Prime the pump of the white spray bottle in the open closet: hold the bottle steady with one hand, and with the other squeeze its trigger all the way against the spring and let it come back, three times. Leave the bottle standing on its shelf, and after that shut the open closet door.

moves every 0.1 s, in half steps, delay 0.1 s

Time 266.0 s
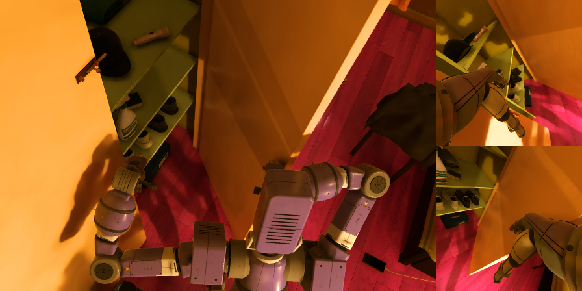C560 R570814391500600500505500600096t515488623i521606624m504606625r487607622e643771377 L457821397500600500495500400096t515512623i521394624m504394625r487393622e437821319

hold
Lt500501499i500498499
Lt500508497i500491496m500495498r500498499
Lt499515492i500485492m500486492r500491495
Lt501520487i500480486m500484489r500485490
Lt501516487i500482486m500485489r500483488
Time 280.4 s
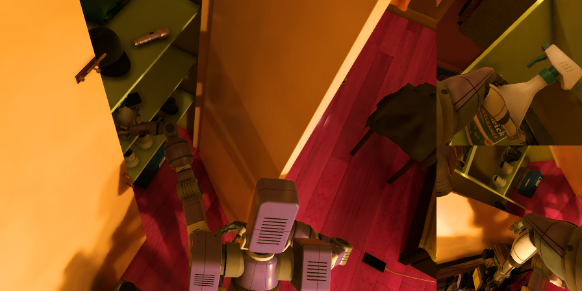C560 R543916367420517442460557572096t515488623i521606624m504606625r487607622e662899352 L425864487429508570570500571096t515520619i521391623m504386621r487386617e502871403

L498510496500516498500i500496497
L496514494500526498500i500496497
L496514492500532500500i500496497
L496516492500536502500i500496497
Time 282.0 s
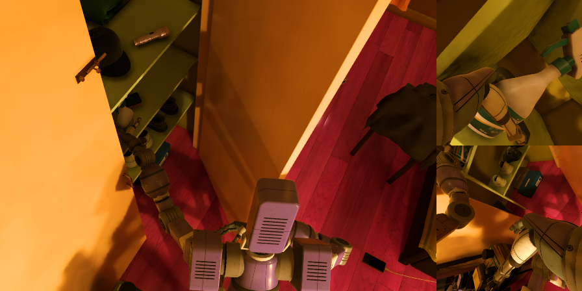C560 R543916367420518442460557572096t515488623i521606624m504606625r487607622e662899352 L425871488498508600600500502096t515520619i521390622m504385621r487386617e484896380

Li500496497
Lt500496502i501504502m500504502r501503502
Lt500494503i501509503m500506503r501505503
Lt500494503r500505503
Lt500495503i500505501m500505503r500506502
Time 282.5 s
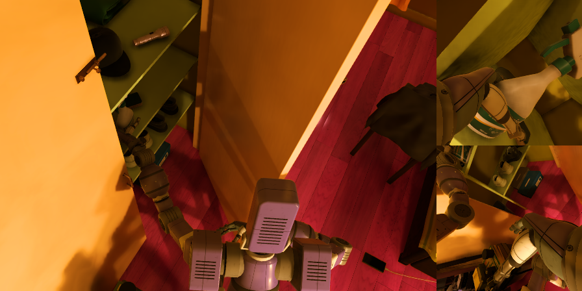C560 R543916367420517442460557572096t515488623i521606624m504606625r487607622e662899352 L425872488498508600600500502096t515516621i521399626m504390623r488389620e484896380

Li500500499m500505502r500506501
Lt500495502m500505501r500505501
Lt500495501m500505500r500506501
Li500496498m500505500r500506500
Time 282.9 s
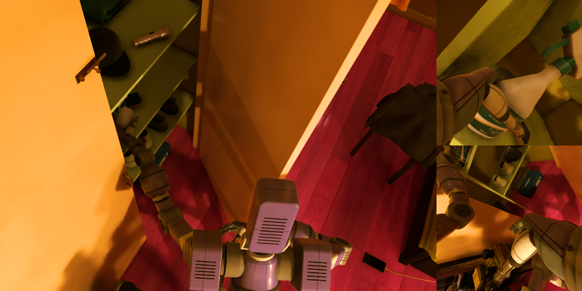C560 R543916367420517442460557572096t515488623i521606624m504606625r487607622e662899352 L425872488498508600600500502095t515511623i521405627m504396625r488396621e484896380

Lt500494501i500496498m500505500
Li500491498m500505500r500504500
Lm500505500r500505500
Lt500498500m500505500r500505500
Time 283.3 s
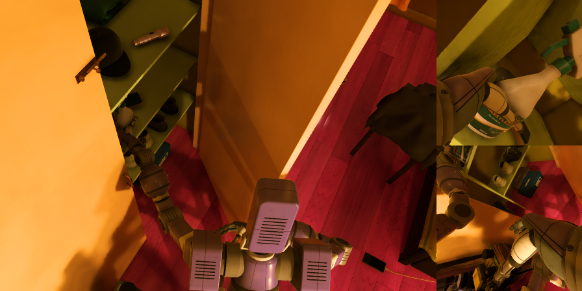C560 R543916367420517442460557572096t515488623i521606624m504606625r487607622e662899352 L425871488498508600600500502088t515505625i521401626m504403625r488403622e484896380

Lm500505500r500505500
Lt500499499m500505500r500505500
Lt500497500m500505500r500505500
Lt500495500m500505500r500505500
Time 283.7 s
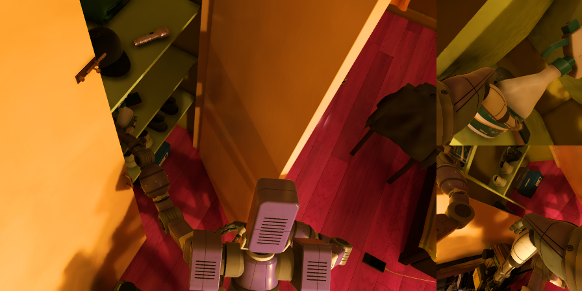C560 R543916367420517442460557572096t515488623i521606624m504606625r487607622e662899352 L425872488498508600600500502084t515502624i521398625m504409625r488410621e484896380

Lm500505500r500505500
Lt500496500m500505500r500505500
Lt500496500m500505500r500505500
Lt500501500m500505500r500505500
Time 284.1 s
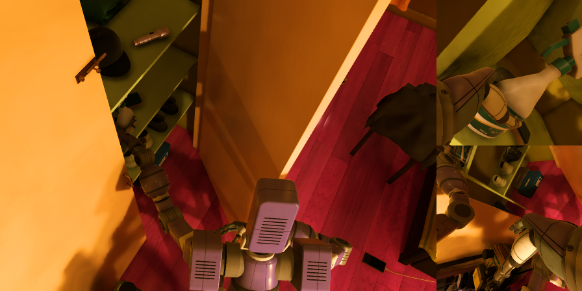C560 R543916367420517442460557572096t515488623i521606624m504606625r487607622e662899352 L425872488498508600600500502076t515498625i521398625m504415625r488416621e484896380

Lt500501500m500505500r500505500
Lm500505500r500505500
Lm500505500r500505500
Lm500505500r500505500
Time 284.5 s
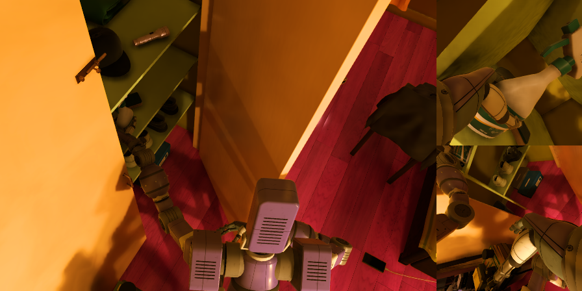C560 R543916367420517442460557572096t515488623i521606624m504606625r487607622e662899352 L425872488498508600600500502073t515498625i521398625m504422625r488423621e484896380

Lm500505500r500505500
Lm500505500r499500500
Lm500505500
Lm500501500r500492500
Lt500487501i500505502m500503499
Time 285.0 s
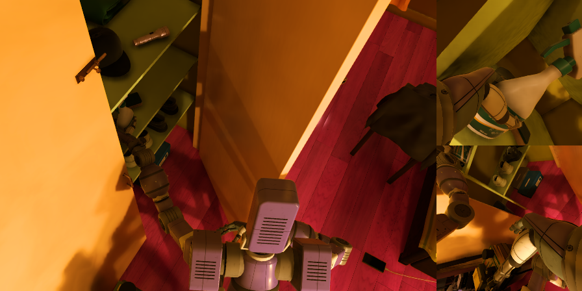C560 R543916367420517442460557572096t515488623i521606624m504606625r487607622e662899352 L425871488498508600600500502071t515499624i521398625m504427626r487425622e484896380

Lt501475500i500512503m500506498
Lt502467497i500516503m500509497r500498500
Lt501472497m501511496r500501500
Lt501474496i499508501m501517495r500504500
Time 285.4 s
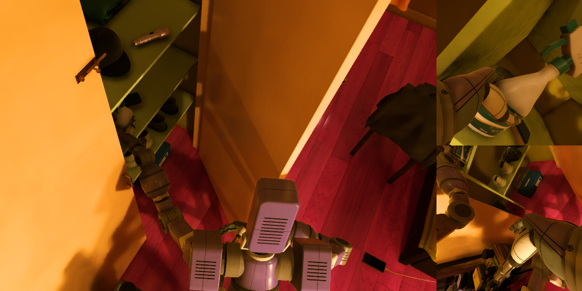C560 R543916367420517442460557572096t515488623i521606624m504606625r487607622e662899352 L425871489498508600600500502060t515492625i521409628m504424626r488418622e484896380

Lt501474496i500504500m501518495
Lr500504499
L500498500t501473496i500501500r500499500
L500484500
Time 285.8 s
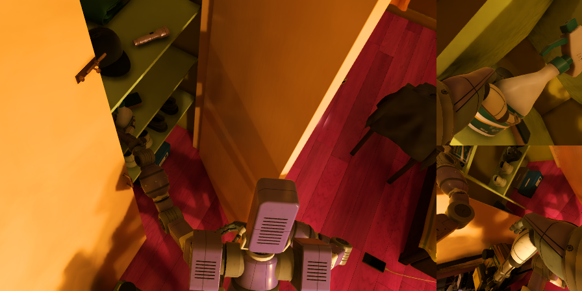C560 R543916367420517442460557572096t515488623i521606624m504606625r487607622e662899352 L425872489498508600600501502057t516492625i521414628m504425626r488421622e484896380

L500468500
L500456500e464482494
L500458498i500503500r500502500e443476481
L500474496e453482482
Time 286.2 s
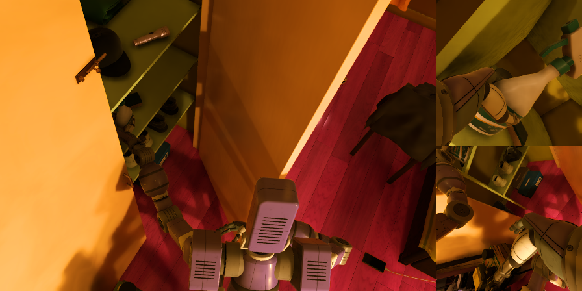C560 R543916367420517442460557572096t515488623i521606624m504606625r487607622e662899352 L425868489498508600600500502058t513491625i520413628m504424626r488420622e481895380

L500488498e480492493
L502494500500500500500t504473496i500501500m500519494r500499500e496498500
Le498498500
hold
